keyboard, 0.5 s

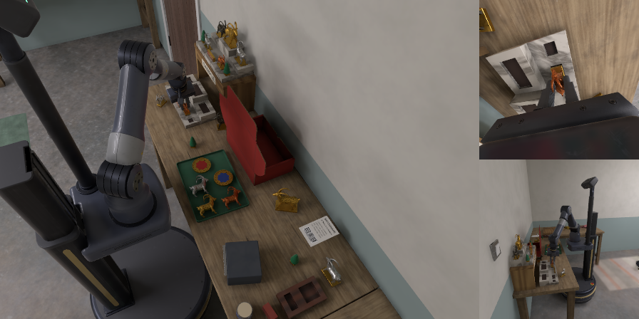R -226 1084 1138, 5 99 15, -90 11 -43, 20. Base. Camera 1147, 1 79 61, 100 -2 0

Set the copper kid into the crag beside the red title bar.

> d3 f6 w3 k6 j4 x20
